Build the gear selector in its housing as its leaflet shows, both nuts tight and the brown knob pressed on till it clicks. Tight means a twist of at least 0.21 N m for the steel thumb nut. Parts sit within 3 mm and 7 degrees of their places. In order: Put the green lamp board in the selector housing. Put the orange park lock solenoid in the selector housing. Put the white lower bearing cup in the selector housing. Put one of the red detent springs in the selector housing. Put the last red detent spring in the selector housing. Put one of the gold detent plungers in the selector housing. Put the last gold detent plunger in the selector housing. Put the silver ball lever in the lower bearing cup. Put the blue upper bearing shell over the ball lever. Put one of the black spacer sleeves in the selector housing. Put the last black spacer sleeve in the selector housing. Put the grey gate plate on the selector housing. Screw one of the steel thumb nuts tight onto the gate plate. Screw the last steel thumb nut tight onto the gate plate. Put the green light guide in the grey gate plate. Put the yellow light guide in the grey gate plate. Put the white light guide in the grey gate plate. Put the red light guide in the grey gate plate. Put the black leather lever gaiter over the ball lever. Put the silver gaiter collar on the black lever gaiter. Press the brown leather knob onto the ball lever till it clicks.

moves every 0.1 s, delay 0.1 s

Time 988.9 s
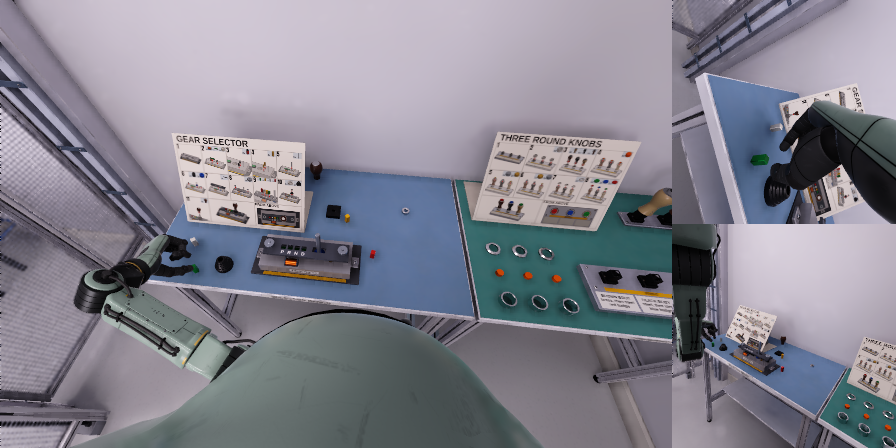C554 R388682347542586527461490592013t520534649i521579650m508552590r487548580e454652268

R501514498
R501511499
R500509500
R500508500
R500505500
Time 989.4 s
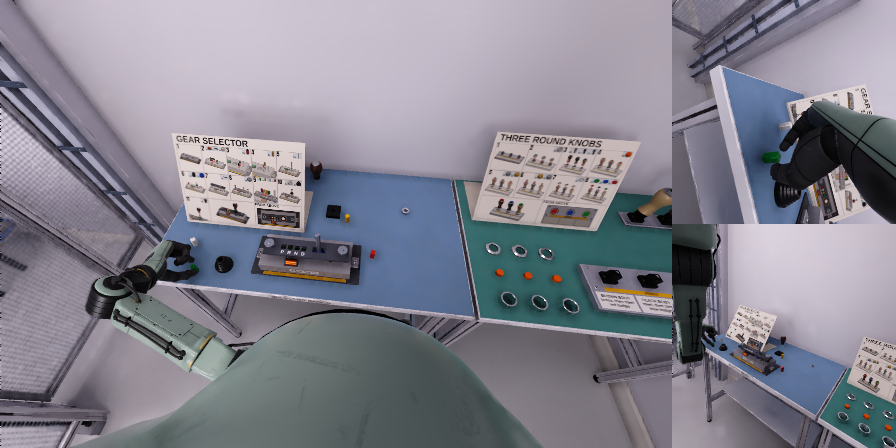C554 R388688347542586529459490590013t520534649i521579650m508552590r487548580e457653267

R500503500
hold
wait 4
Rt500503500i500496500
Rt500505500i501494500
Ri501494500
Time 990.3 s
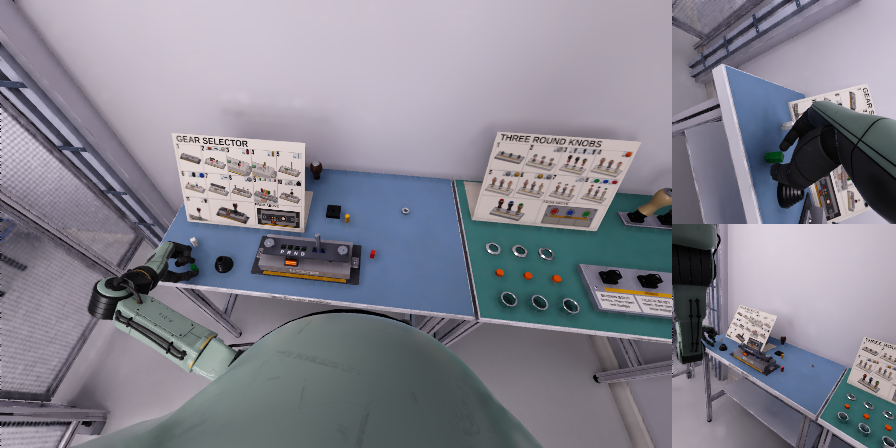C554 R388690347542586529458490590012t520534649i521578650m508552590r487548580e457653267

Rt500504500i501494500
Rt499504500i500494500
Ri500494500
Rt500499500i500497500
Rt501504499i501494498m500500499r500500499
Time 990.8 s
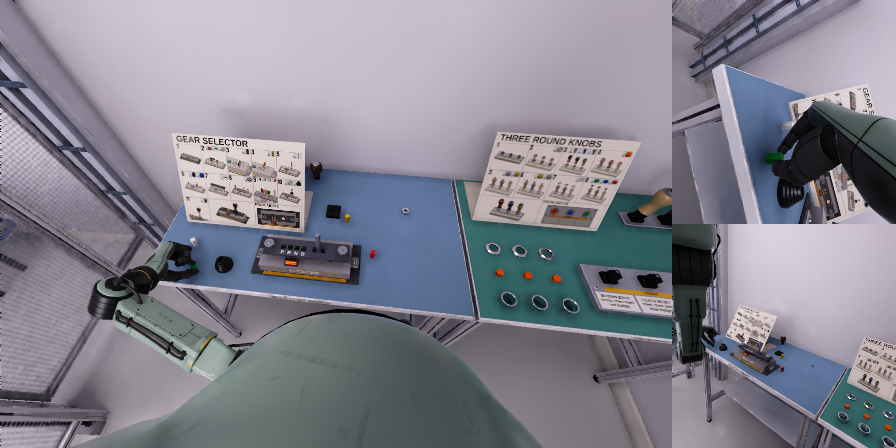C554 R388690347542586529458490590003t519540649i521570651m508552590r487548580e457653267

Rt502510497i502490496m500500496r500500496
Rt502514496i502488495
Rm500500496r500500496
Rt502514496i502488496m500500496r500500497
R501496500r500500497
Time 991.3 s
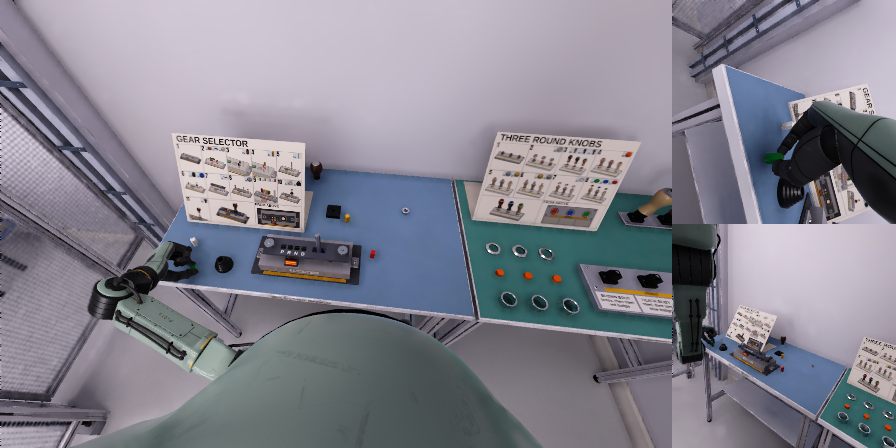C554 R388690347542586529458490590001t520540648i522568650m508552586r487548576e457653267

R501489500m500500496r500500497
R504478499m500500496r500501497
R511468496500501500500
R525466494500503500500m500500496r500501497
R539472493500506500500
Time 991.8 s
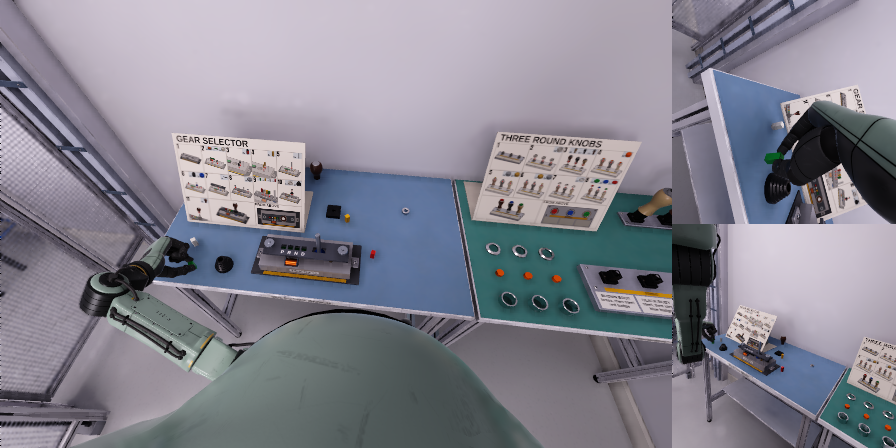C554 R391681346542586529459490591001t520541648i522568650m508553580r487549571e458653267

R550480493500509499500
R554486496500510499500m500501498r500501498
R555490499500510499500
R556493501500511499500
R557495504500511499500r500502499
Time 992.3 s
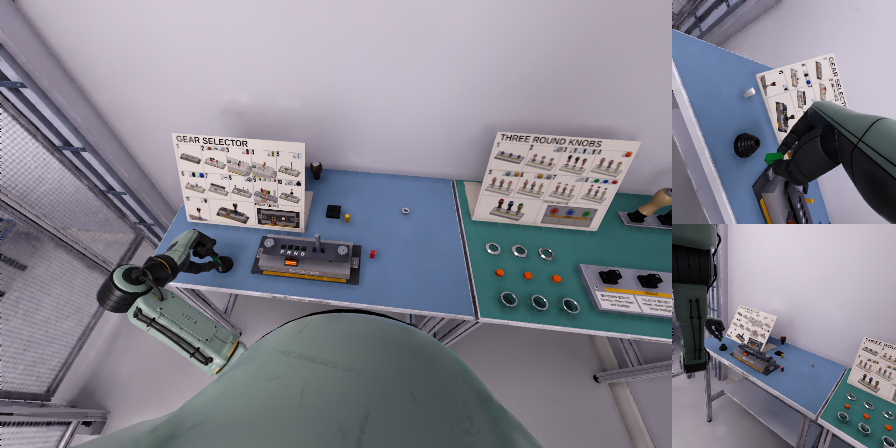C554 R413670343544587524471489595001t520541648i522568650m508553576r487550568e470659263

R557496507499511498500
R556497509499511498500
R556499511500511499500
R555499514500511499500
R554499517500512499500
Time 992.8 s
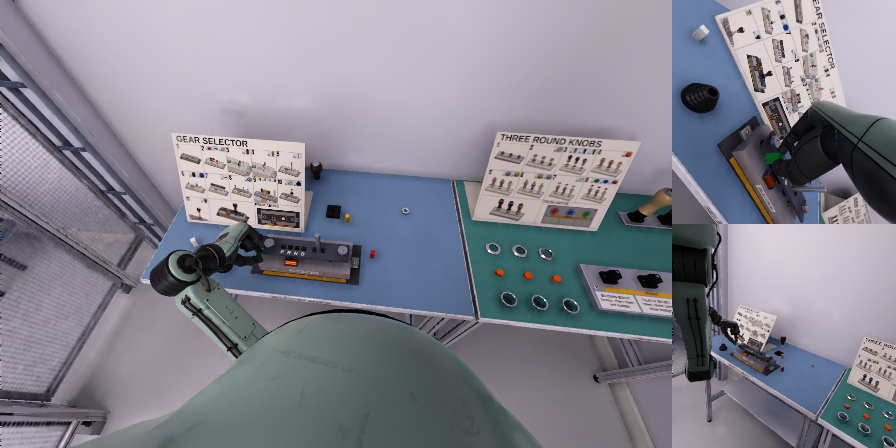C554 R447668346548587513492490599001t520541648i522568650m508554576r486552567e482662261

R549500519500511499500
R542501521501510499500
R532504519501508499500
R519508514
R509508508500502499500
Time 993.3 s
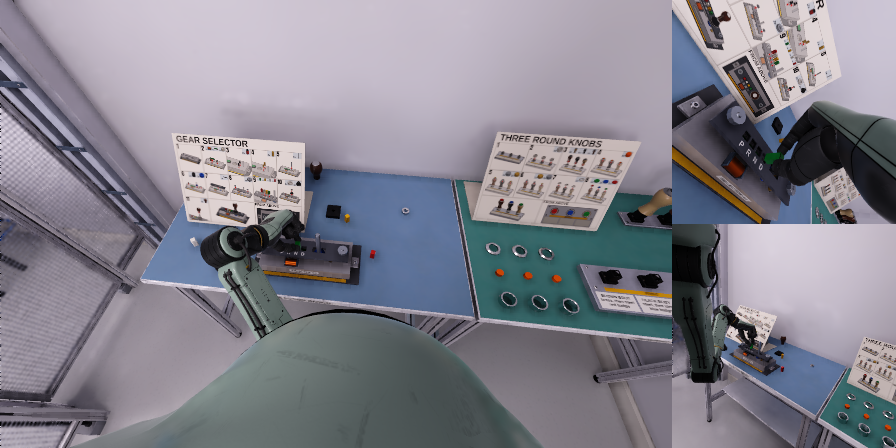C554 R472668356550587503511490599001t520541648i522568650m508554576r486552567e487663264

R503505503
R500502501
hold
R500501500
hold
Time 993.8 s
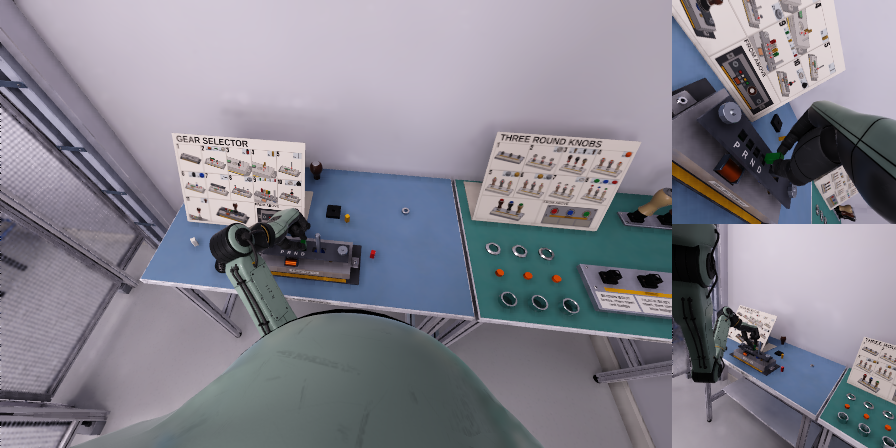C554 R474670358551586502512490599001t520541648i522568650m508554576r486552567e488663264

hold
hold
R499501499500500499500
R498503499
R498504499500500498500
R499505500
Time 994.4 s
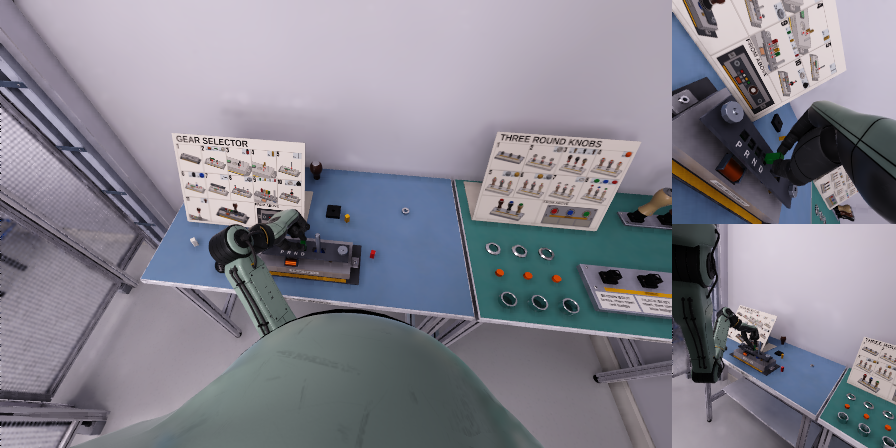C554 R474671358551586502512490599001t520541648i522568650m508554576r486552567e488663264

R500505500
R501505500
R500505500
R500505500
R500505500
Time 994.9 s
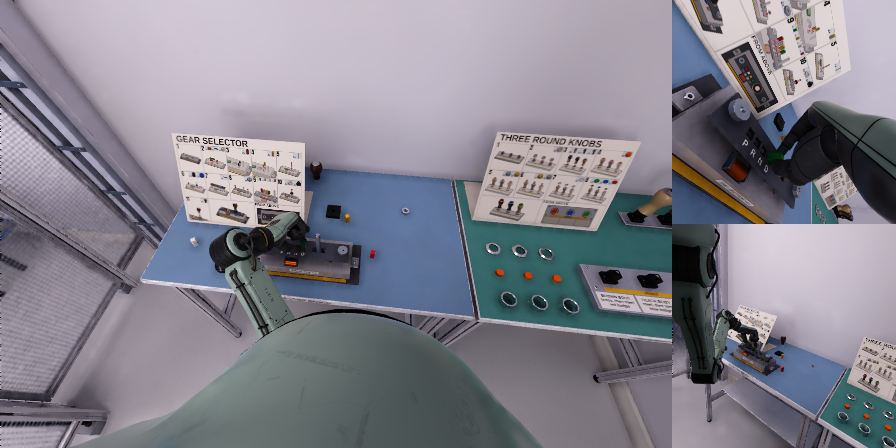C554 R474674358553585502512490599001t520541648i522568650m508554576r486552567e488663263

R500505500
R500504500
hold
hold
Rt502510497i501491497
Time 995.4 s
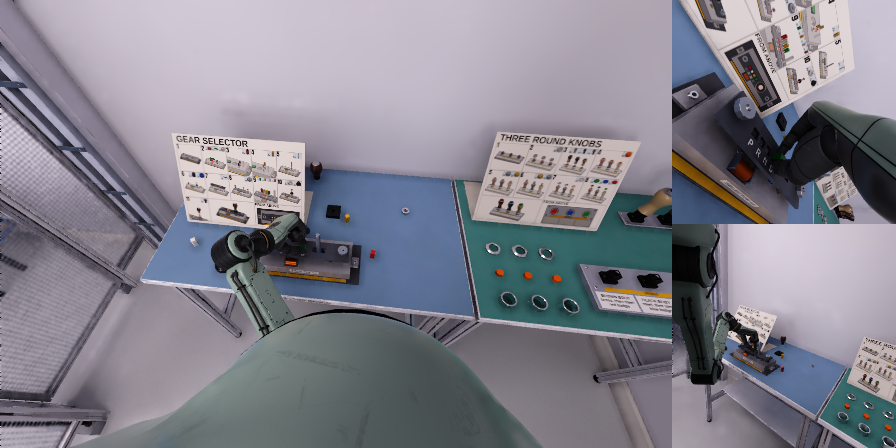C554 R473676358553585502512490599001t519541648i522568650m508554576r486552567e489663262

Rt501503499i500497499
Rt500499500i500501500
hold
Rt500499500
Rt500498500i500500499
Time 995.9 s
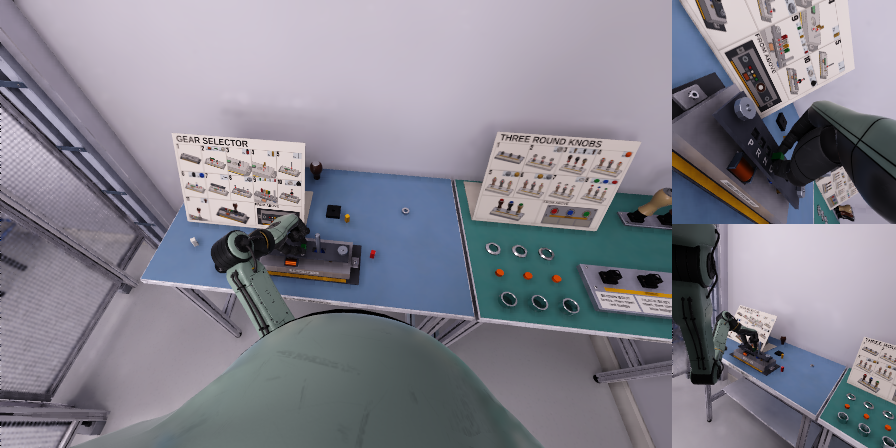C554 R473676358553585502512490599003t519540648i522570651m508554576r486552567e489663262

Rt501496500i500503500
Rt501492500i499509499m500499503r500498504
Rt501490500i498510500m500500505r500498506
Rt501490501i499506500m500497507r500499506
Rm500499508r500499507
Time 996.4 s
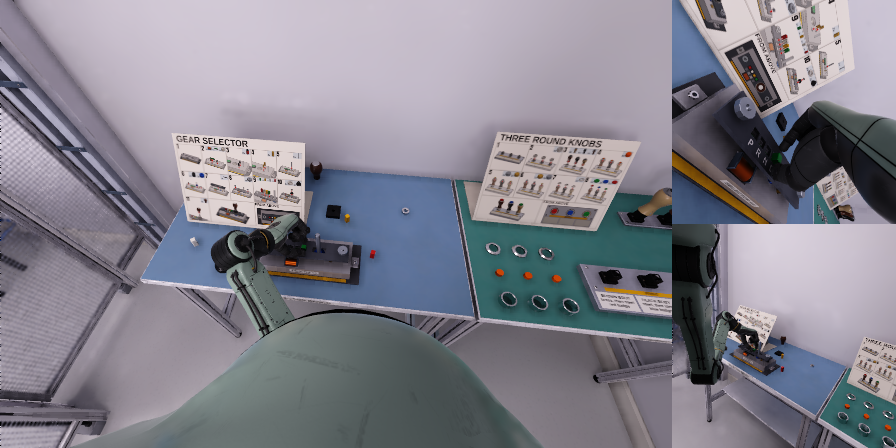C554 R474676358553585502512490599015t519532648i521579650m508553580r487550571e489663262

Rt502495501m500501505r500499506
R500499500m500501505r500498505
R500492500r500499503
R501485502t500502500m500500503
R507484516500496502500t500505500
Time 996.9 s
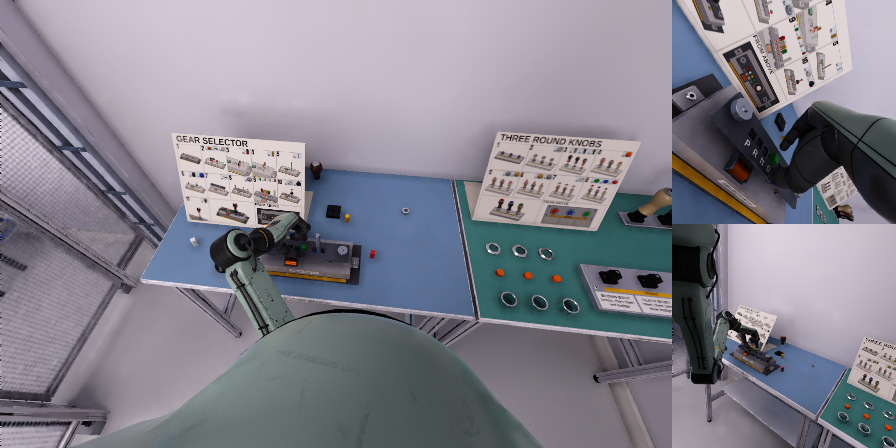C554 R474674358553585502512490599020t520527649i521580650m508552588r487548579e488663262

R515488532500491504500t499506500
R523496541500487506500m500500501
R528502544501484507500
R532505542501482507500
R533506539500481507500
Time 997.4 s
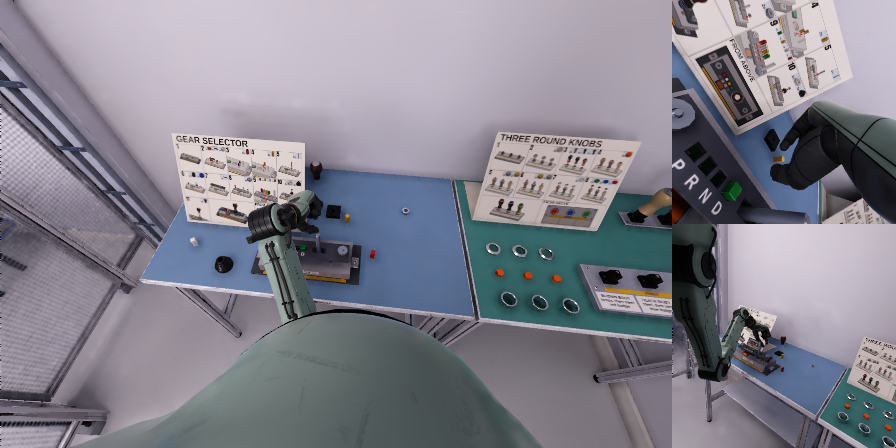C554 R484671377543589512491491599014t519533649i521580650m508552589r487548579e491662269

R533508535500481508500
R534508531499481508500
R535509526498481508500
R535510518498481507500
R531511510498483506500
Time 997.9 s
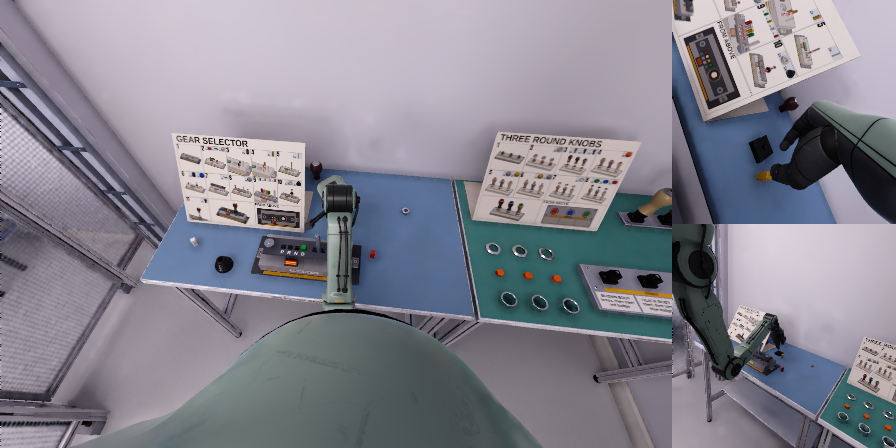C554 R501676395524595520458491590014t519533649i521580650m508552589r487548579e500660279

R520513503499489505500
R510514499500495503500
R504510497
R501504499
hold
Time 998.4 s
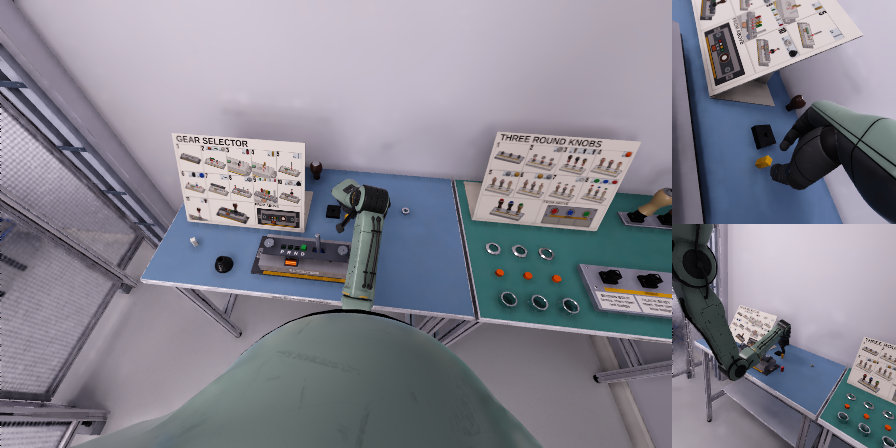C554 R509682396516596522446490584014t519533649i521580650m508552589r487548579e507659281

R500501500
hold
hold
hold
R499506500500501499500
R499512500500502499500
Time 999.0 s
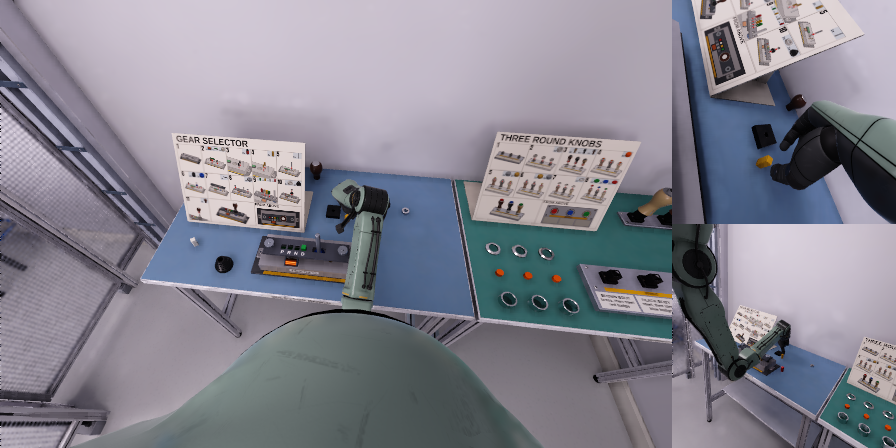C554 R509682396516596522446490584014t519533649i521580650m508552589r487548579e507659281

R499513500
R500510500
R501509499
R501508499
R500505500
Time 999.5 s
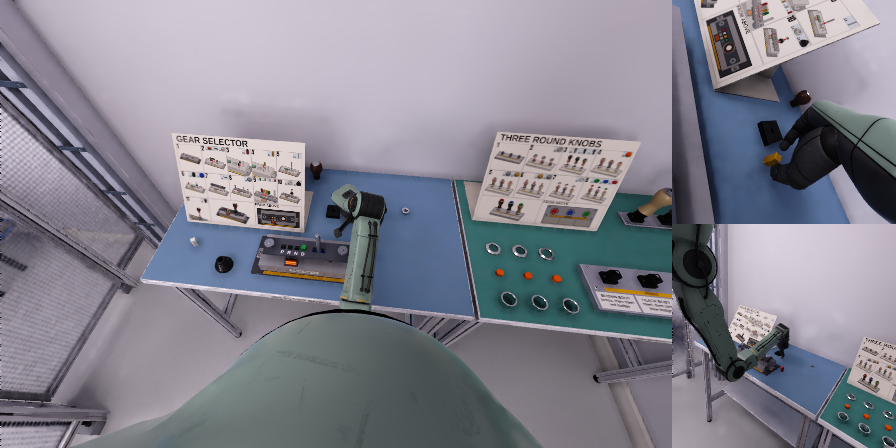C554 R509688396517596521447491585014t519533649i521580650m508552589r487548579e506659279

R500503500
hold
R500500500
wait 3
Rt500504500i500497500
Rt500505500i500495500
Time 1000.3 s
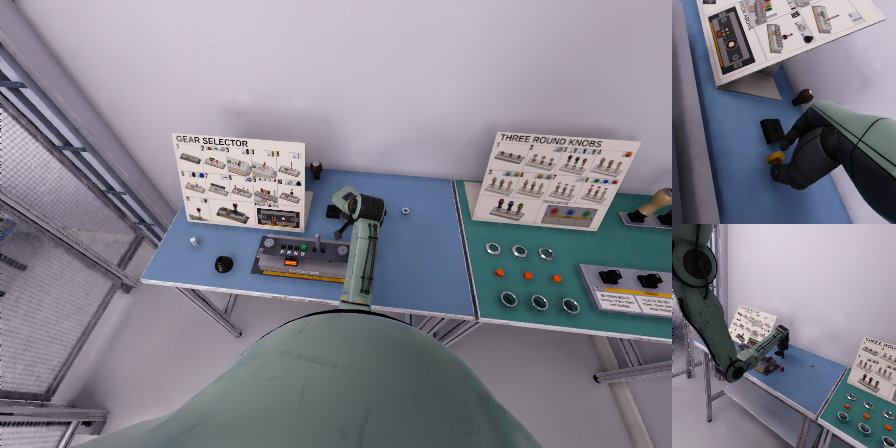C554 R509690396517596521447490585014t519533649i521580650m508552589r487548579e506660279

Rt500505500i500495500
Rt500505500i500495500
Rt500505500i501495500
Rt500505500i501495500
Rt500505500i501495500
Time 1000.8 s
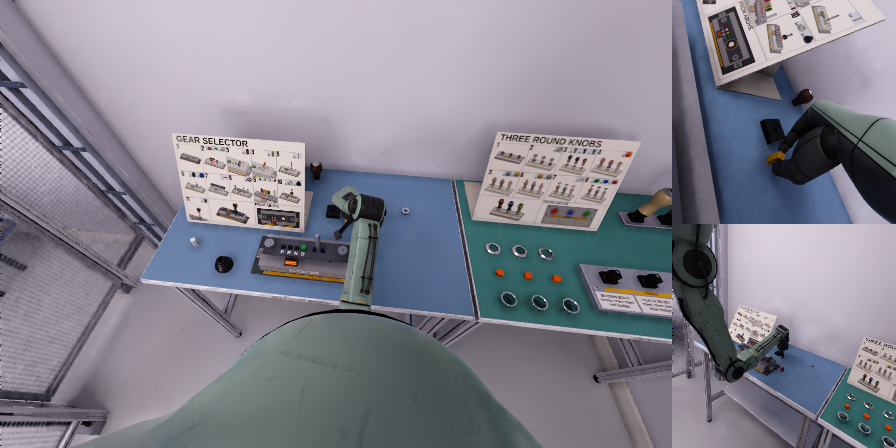C554 R509690396517596521447490585003t520541649i521572650m508552589r487548579e506660279

Rt500503499i500497499
Rt501507497i501493497m500500498r500500498
Rt501512496i501488496m500500496r500500496
Rt501513496i502488496
Rm500500496r500500496
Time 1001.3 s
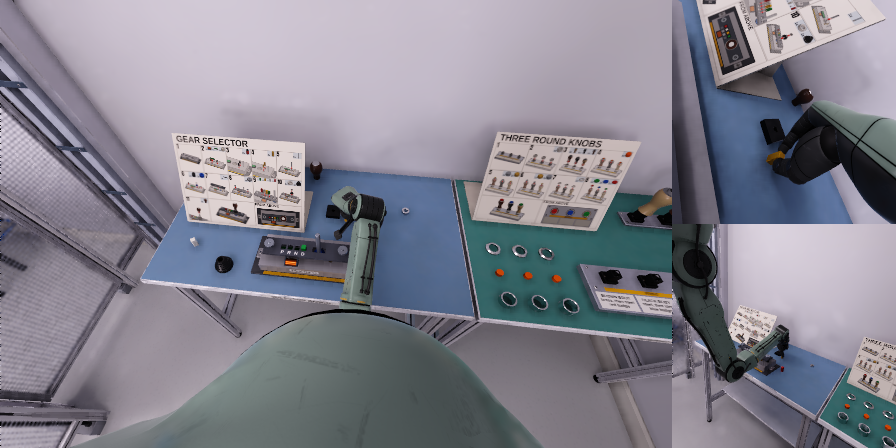C554 R509690396517596521447490585000t519542648i521570650m508552587r487549577e506660279

R500496500i502488496m500500496r500500497
R500489500m500500496r500500497
R495478499500501500500m500500496r500501497
R487468496500502500500
R475466491500504500500t502512496m500500496r500501497
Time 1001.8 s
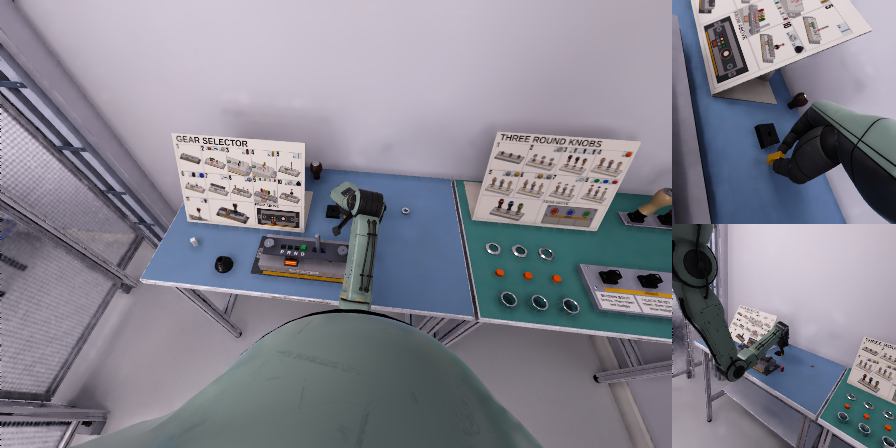C554 R507683395517596522448490585000t519542649i522570650m508553581r487549572e505659280

R461471485499508500500
R453479480499511500500m500500497r500501497
R451485476500513500500m500501498
R452490472500515500500
R455493470499516500500m500501499r500501499
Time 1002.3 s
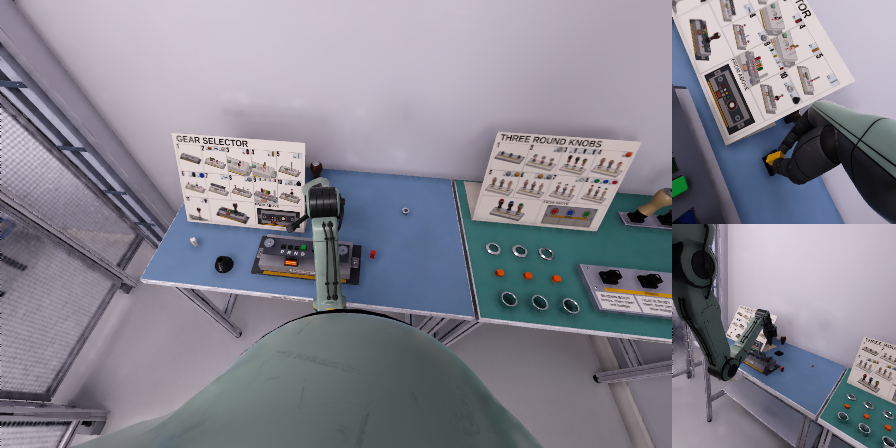C554 R485670385521596518466490593000t519543648i522570650m508553577r487550568e498661276

R459494467500518500500
R464495464500520500500
R472497463499521500500
R487500465499520500500
R500503472499517500500
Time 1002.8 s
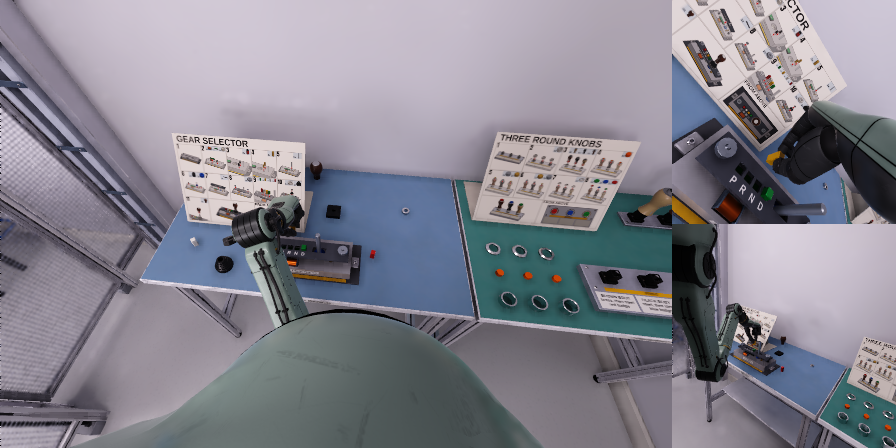C554 R467667367525596511498489599000t519543648i522570650m508554576r487551567e489662267

R507507484498511500500
R509509493498505499500
R506507498
R501504500
hold
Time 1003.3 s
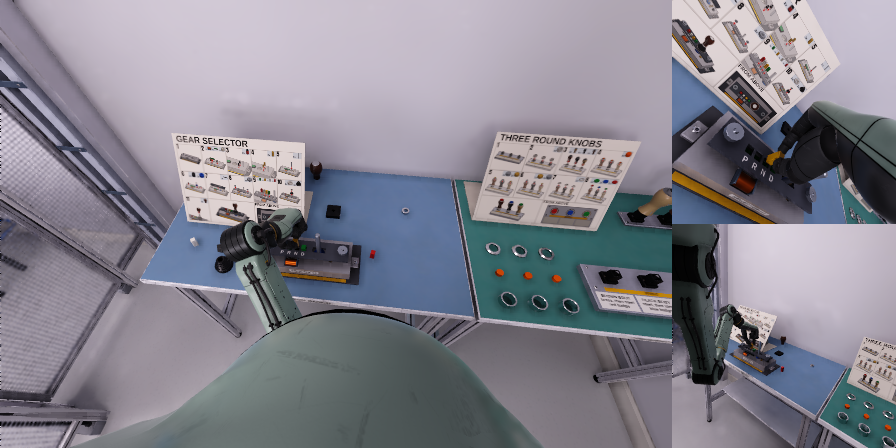C554 R469670358527596505516490598000t519543648i522570650m508554576r487551567e490663263

hold
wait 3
R501501500
R502503499
R502504498501501500500
R501505499
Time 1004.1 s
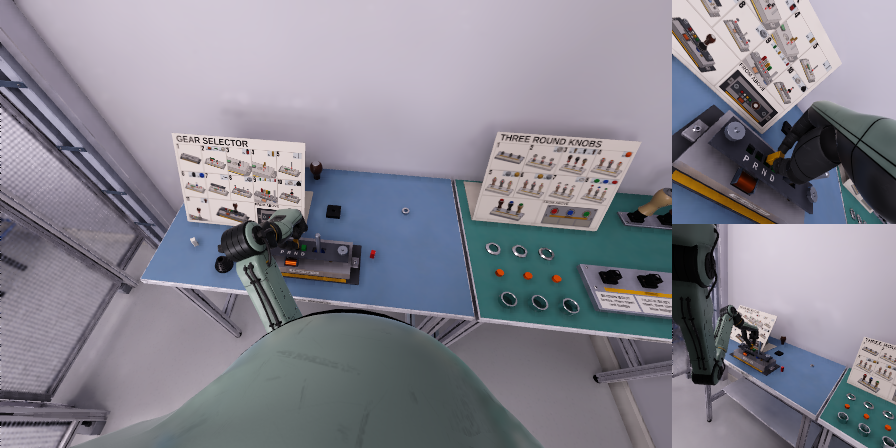C554 R469671358527596505516491598000t519543648i522570650m508554576r487551567e490663262

R500505500
R500505500
R500505500
R500506500
R500505500
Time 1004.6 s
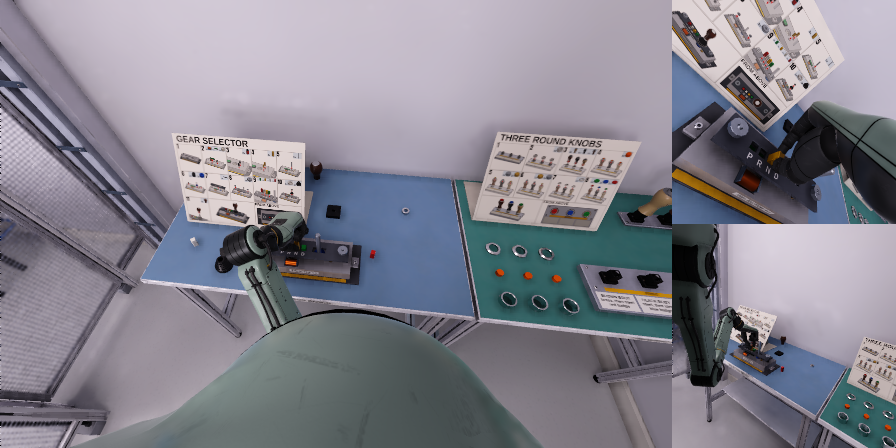C554 R469674358527596505517490598000t519543648i522570650m508554576r487551567e491664261

R500505500
R500505500
hold
hold
Rt501507498i501493498
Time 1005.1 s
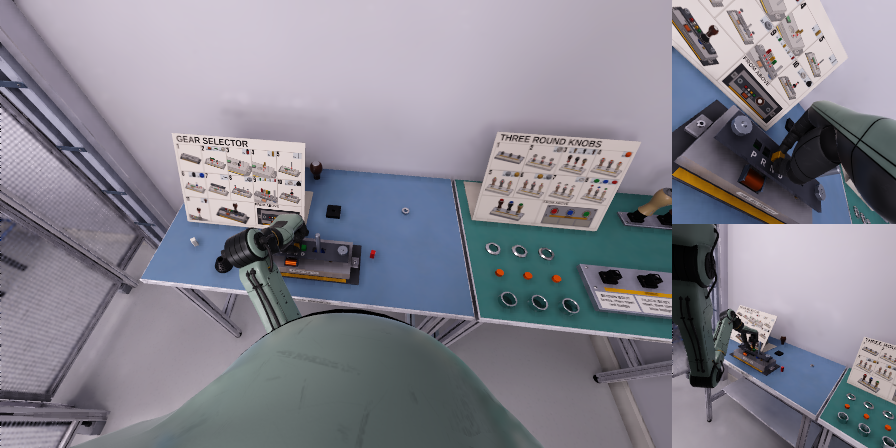C554 R469676358527596505517490598000t519543648i521570650m508554576r487551567e492664260

Rt500501500i500499500
Rt500499500i500501500
hold
Rt500498500i500500499
Ri500500499
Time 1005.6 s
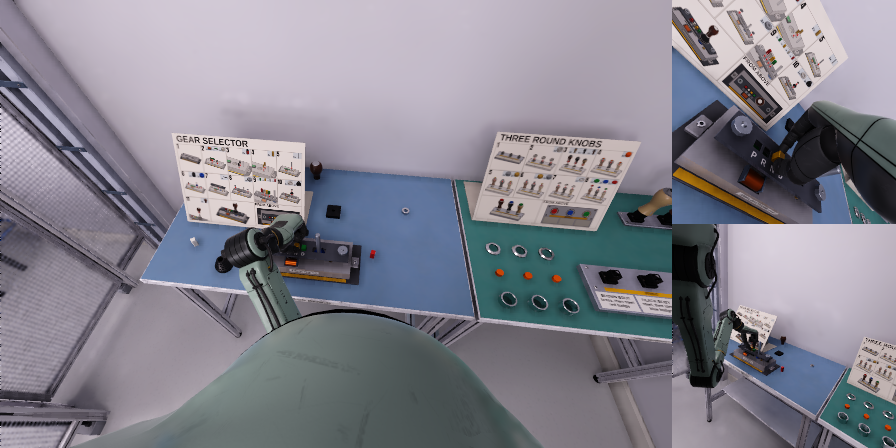C554 R469676358527596505517490598002t519542648i521573650m508554576r487551567e492664260

Rt500494500i499503499
Rt501490501i499507500m500501504r500498505
Rt501488500i499508500m500500506r500499506
Rt501489501i499504501m500499505r500500508
Rt502491501m500498508r500499507
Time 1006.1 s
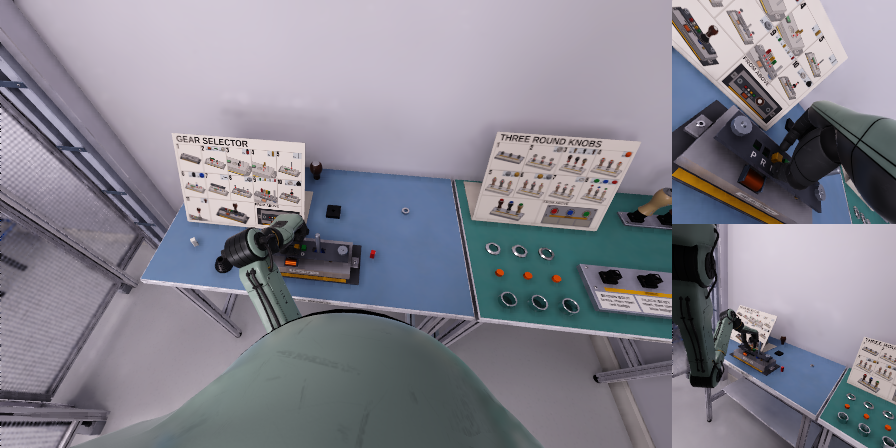C554 R469676358527596505517490598013t519535648i520580650m508554581r487550572e492664260

hold
R500498499m499500506r500498504
R500491499
R494483501500499500500t500499501m500500502
R480478503500496500500t499504500
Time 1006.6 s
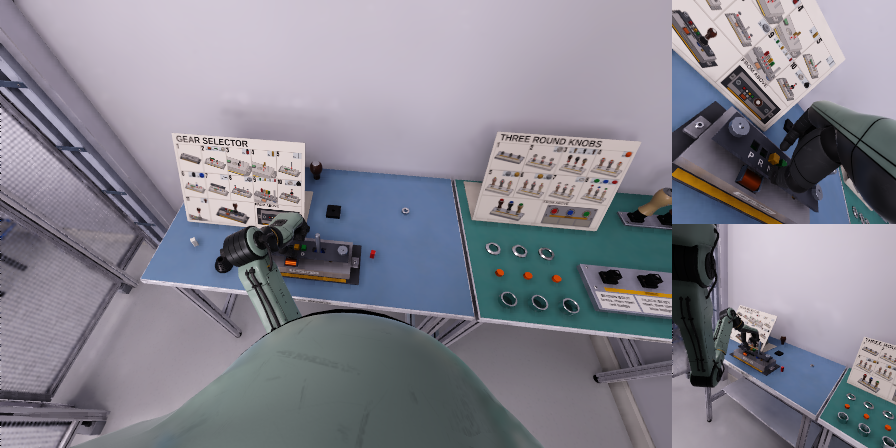C554 R469673358527596505516490598019t520528649i520580651m508553588r487548580e491664260

R465479506500493500500t499505500m500500501
R453486508499490500500
R446493508499488500500
R444497508500487500500
R444498508500487501500
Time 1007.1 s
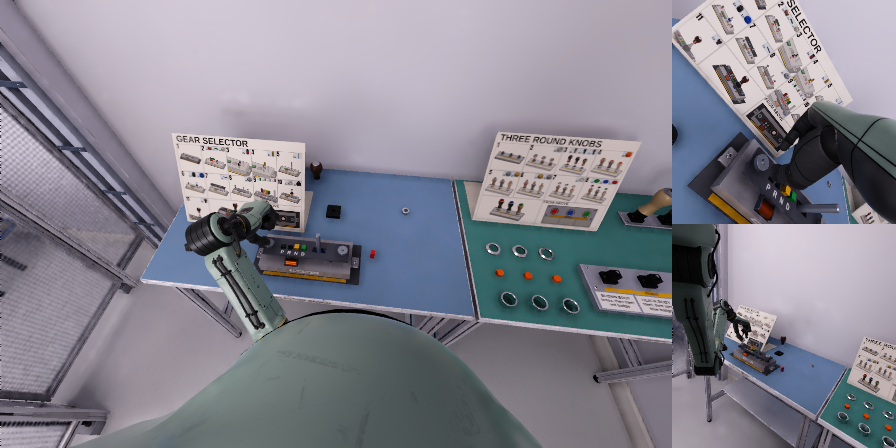C554 R446665362527596509499490600015t520533649i520580651m508552589r487548580e481661270

R444499508500488501500
R444501509500488501500
R444502509500487501500
R444503509500487502500
R444504508500487502500
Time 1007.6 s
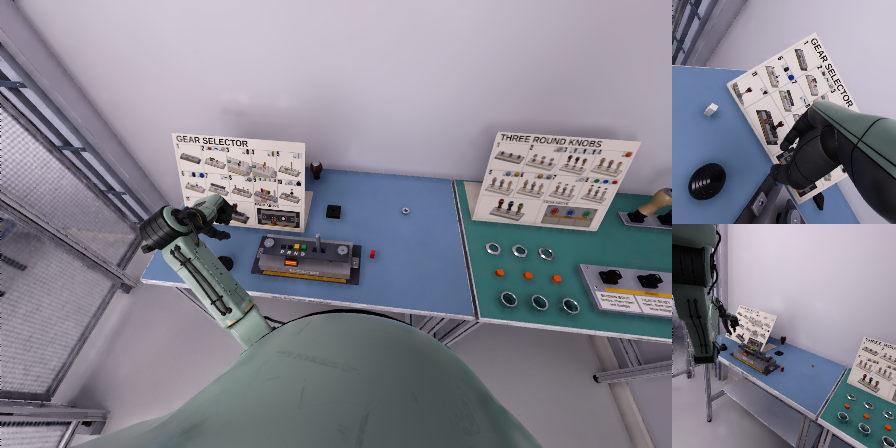C554 R415666367524596515476491597015t520533649i520580651m508552589r487548580e468655277

R445506508500487501500
R445510508501487501500
R451517508501489502500
R462525506500491502500
R476528504500494502500
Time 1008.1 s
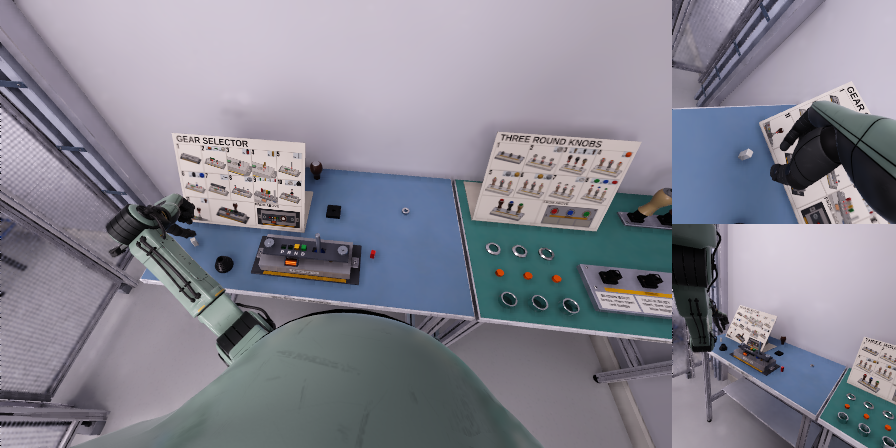C554 R386672371520596519455492589014t520533649i520580651m508552589r487548580e455647283

R489526502
R497520501
R501511500
R501504500
hold
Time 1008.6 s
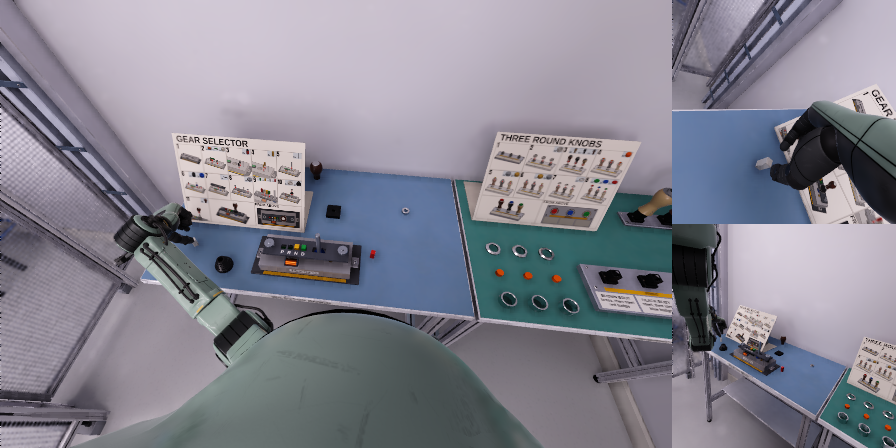C554 R381682372518596520452491587014t520533649i520580651m508552589r487548580e454646283

hold
hold
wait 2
R502506499500498500500
R503512499500497500500
R502513499
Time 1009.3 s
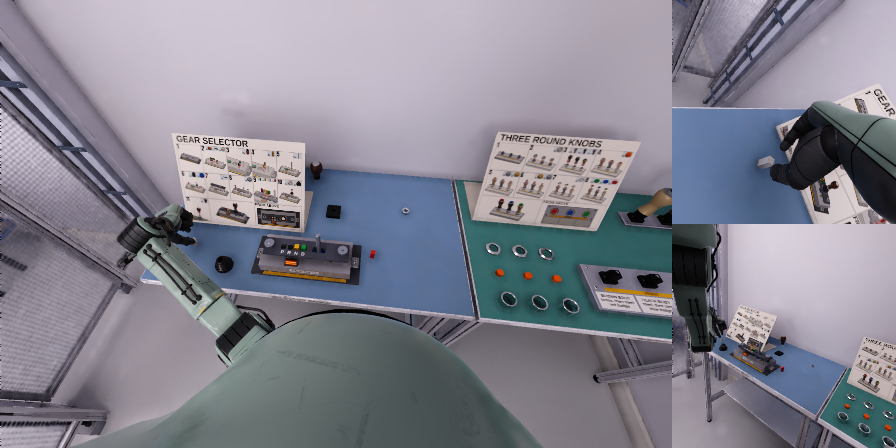C554 R381683372518596520451491587014t520533649i520580651m508552589r487548580e455647283

R501511500
R500510500
R500508500
R500505499
R500502500
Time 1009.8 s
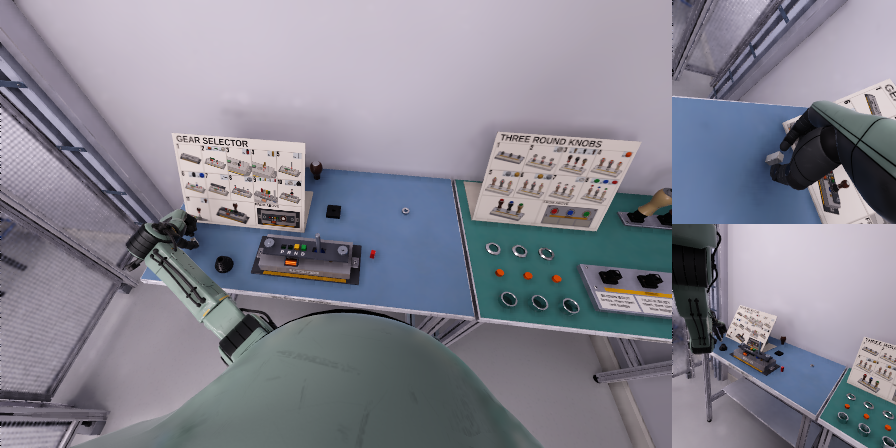C554 R382690371518596520450491586014t520533649i520580651m508552589r487548580e456648282

R500501500
hold
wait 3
Rt500503500i501495500
Rt500505500i501493500
Rt500505500i501493500
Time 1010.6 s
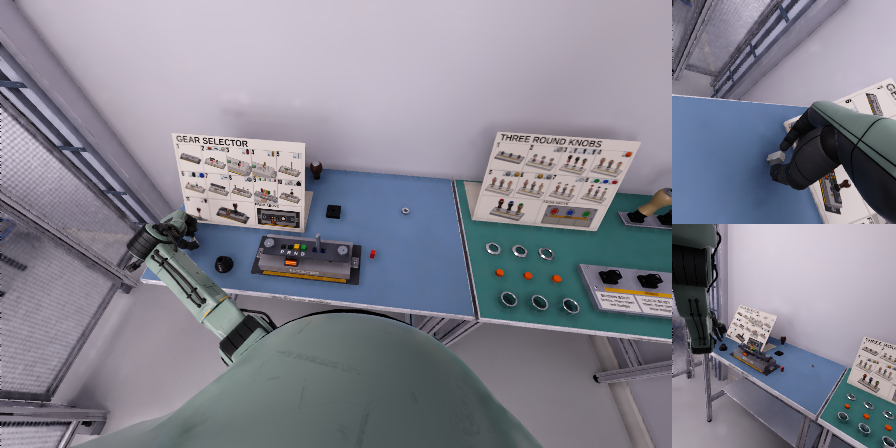C554 R381690371517596521450491586014t520533649i520579651m508552589r487548580e456648282

Rt500505500i501493500
Rt500505500i501493500
Rt500505500i501493500
Rt500501499i500497499
Rt501505498i501493497m500500499r500500499
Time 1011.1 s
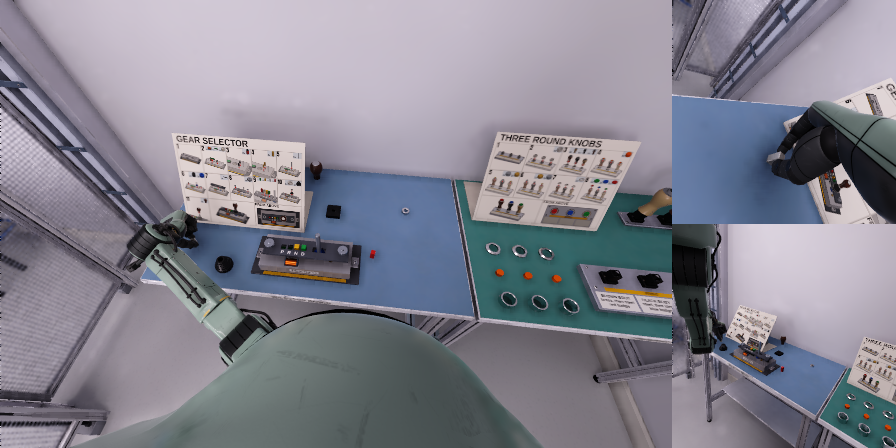C554 R381690371517596521450491586003t520540649i522570651m508552589r487548580e456648282

Rt501511497i502489496m500500496r500500496
Rt501514496i502487496
Ri502488496m500500496r500500496
Ri502487495m500500496r500500497
R500495500t502513496m500500496r500500497
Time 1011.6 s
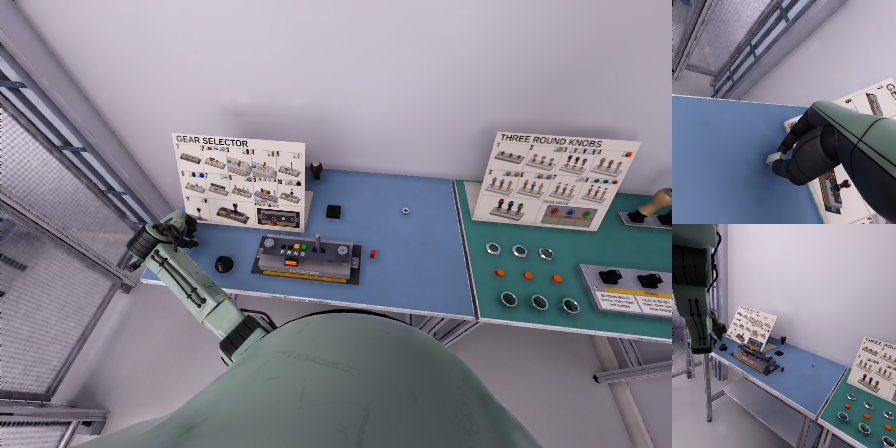C554 R381690371517596521450491586001t519541649i522568651m508553585r487548576e456648282

R500488500m500500496r500501497
R502476500m500500496r500501497
R506464499500501500500
R515458498500503500500m500500497r500501497
R529459496500507499500m500501497r500501497
